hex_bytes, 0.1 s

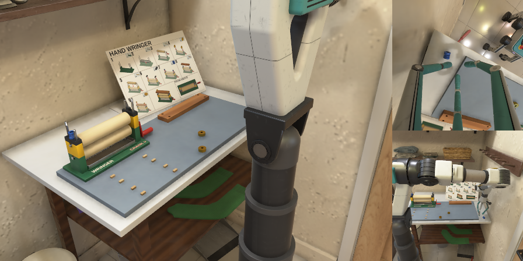R 245 646 1388, -5 100 -4, -65 -6 -76, 36, tips 0 -23 199, 22 14 200, -20 12 200. Base. Camera 706, -1 49 87, 100 3 0

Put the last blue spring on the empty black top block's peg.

80C80880C7DE7F1805CD6800800800800800800800800800800800800
